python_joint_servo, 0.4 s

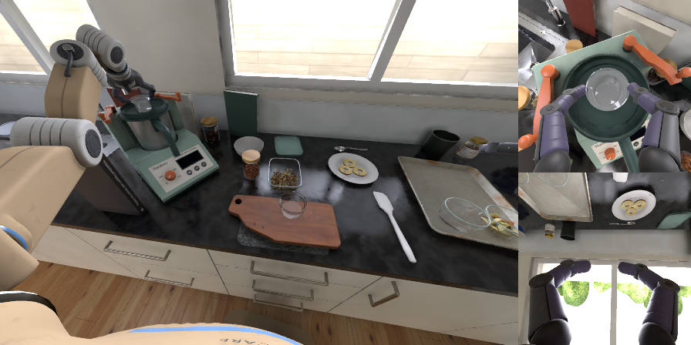R joints 122 71 -94 118 -70 -19 44, 507 -401 345, 82 0 -58, -1 100 0, 36, tips 0 -27 130, 0 26 130. L joints 79 34 -6 45 -29 -82 134, 618 613 323, 52 44 -74, 65 -76 1, 60, tips 0 43 146, 0 -34 146. Torso joints 587. Base. Head 14 43. Camera 98 21 562, 71 18 -69, 25 -97 0
right.servo_j([2.138, 1.235, -1.649, 2.068, -1.218, -0.326, 0.774])
right.gripper.move(0.036)
right.move_thumb(0.000, -0.027, 0.130)
right.move_index(0.000, 0.026, 0.130)
left.servo_j([1.387, 0.590, -0.110, 0.779, -0.508, -1.431, 2.340])
left.gripper.move(0.060)
left.move_thumb(0.000, 0.043, 0.146)
left.move_index(0.000, -0.034, 0.146)
torso.move(0.587)
base.move(0.000, 0.000, 0.000)
head.move(0.250, 0.752)

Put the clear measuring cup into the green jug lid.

right.move_index(0.000, 0.026, 0.131)
left.servo_j([1.309, 0.594, -0.083, 0.826, -0.511, -1.412, 2.356])
left.gripper.move(0.045)
left.move_thumb(0.000, 0.030, 0.145)
left.move_index(0.000, -0.016, 0.143)
head.move(0.247, 0.751)
